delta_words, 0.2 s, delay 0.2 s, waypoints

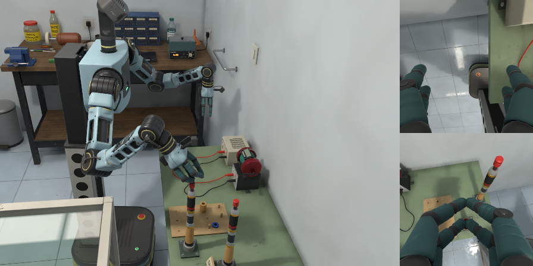R 23 718 912, 64 77 -2, -2 0 -100, 0, tips 19 -6 131, 19 6 132, -19 5 130, -19 -8 130. L 79 880 1712, 0 100 0, 4 0 -100, 112, tips 19 66 131, 19 -66 131, -19 -66 131, -19 66 131. Base. Camera 1810, 3 52 85, 100 -5 0

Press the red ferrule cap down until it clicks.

R left 1 up 2 tipaway 0 open 1t500497499i500502498m500502500r500499499 L left 1 away 1 tipaway 0 B500500501
